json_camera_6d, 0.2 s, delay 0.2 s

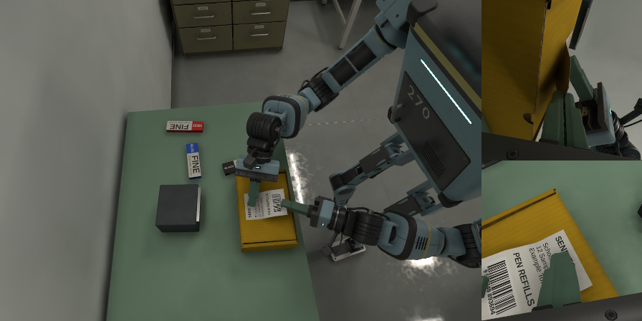R 32 113 798, -13 95 27, -98 -16 8, 0. L 123 119 789, -92 -24 31, -18 -46 -87, 0. Base. Camera 837, 0 -47 -88
{"right": {"position": [0.032, 0.113, 0.798], "rotation": [-0.120, 0.259, -0.958, -0.984, -0.162, 0.080], "gripper": 0.000}, "left": {"position": [0.123, 0.119, 0.789], "rotation": [-0.350, 0.855, -0.383, -0.176, -0.461, -0.869], "gripper": 0.000}, "base": [0.000, 0.000, 0.000]}

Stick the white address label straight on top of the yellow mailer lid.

{"right": {"position": [0.032, 0.115, 0.802], "rotation": [-0.124, 0.265, -0.956, -0.983, -0.161, 0.083], "gripper": 0.000}, "left": {"position": [0.123, 0.120, 0.789], "rotation": [-0.350, 0.855, -0.383, -0.177, -0.462, -0.869], "gripper": 0.013}, "base": [0.000, 0.000, 0.000]}
